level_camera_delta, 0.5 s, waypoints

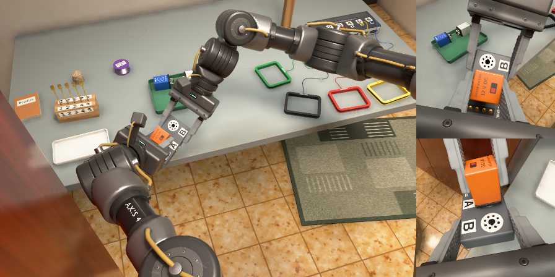R -98 689 571, -53 75 -40, -81 -30 51, 65. L -127 663 529, 34 52 79, 81 27 -52, 34. Camera 828, -2 79 62, 100 2 0

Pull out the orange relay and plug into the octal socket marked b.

R501502503501501499490 L503494497505497507466
